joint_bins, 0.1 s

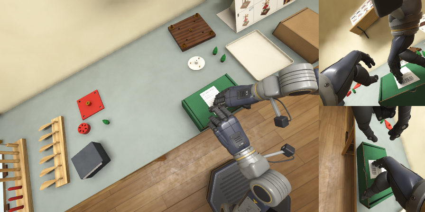R joints 29 83 -73 93 77 -76 4, 502 -31 893, 2 -12 -99, 55 83 -9, 96, tips 15 -12 123, 21 104 125, 4 107 125, -13 107 122, -28 104 102. L joints -24 17 -12 129 -39 -67 25, 493 70 980, 77 -1 -64, -64 -2 -77, 31, tips 15 -23 125, 24 -70 125, 6 -69 125, -10 -40 66, -22 -39 60. Torso joints 440. Base. Camera 412 235 1484, 39 -2 -92, -45 -87 -18

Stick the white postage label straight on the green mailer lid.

136 127 131 131 131 126 123 255 128 128 128 128 128 128 128 128 128 128 128 128 128 128 128 128 128 128 128 127 128 128 83 128 128 128 128 128 128 128 128 128 128 128 128 128 128 128 128 128 128 128
